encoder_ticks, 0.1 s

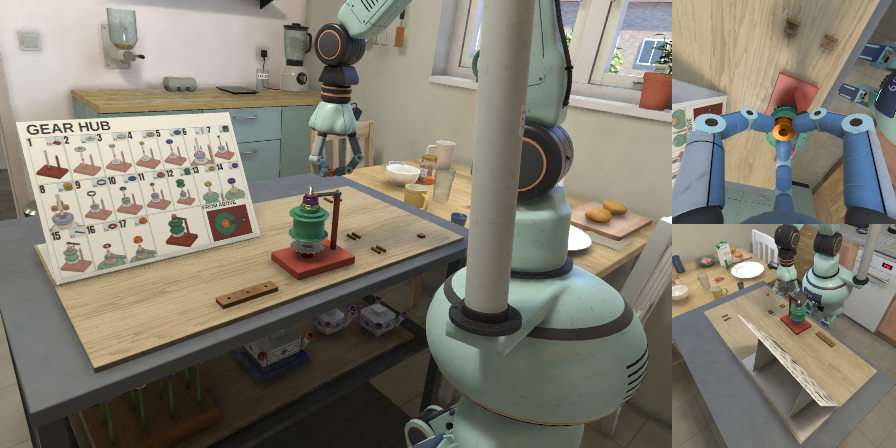R joints -10 2 126 -2 43 -152, 340 57 193, 2 0 -100, -96 29 -2, 22, tips 0 -20 133, 16 9 132, -16 9 133. Torso joints 264. Base. Camera -295 715 466, 62 -68 -39, -71 -70 8
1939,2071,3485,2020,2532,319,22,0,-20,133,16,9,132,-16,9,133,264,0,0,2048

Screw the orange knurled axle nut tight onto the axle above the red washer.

1880,2065,3480,2017,2549,275,7,0,-13,129,8,4,126,-6,3,127,264,0,0,2048
